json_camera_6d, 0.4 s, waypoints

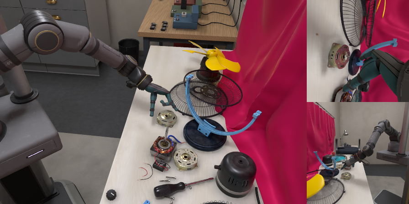R 41 35 873, 21 98 -2, 95 -20 25, 59, tips 12 -10 103, 12 87 104, 5 36 62. Camera 642, 0 -78 -63
{"arm": {"position": [0.041, 0.035, 0.873], "rotation": [-0.241, 0.070, 0.968, 0.948, -0.196, 0.250], "gripper": 0.059, "thumb": [0.012, -0.010, 0.103], "index": [0.012, 0.087, 0.104], "middle": [0.005, 0.036, 0.062]}}

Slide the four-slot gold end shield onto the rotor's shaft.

{"arm": {"position": [0.051, 0.018, 0.903], "rotation": [-0.249, -0.040, 0.968, 0.954, -0.184, 0.238], "gripper": 0.059, "thumb": [0.013, -0.010, 0.104], "index": [0.012, 0.089, 0.104], "middle": [0.005, 0.037, 0.062]}}
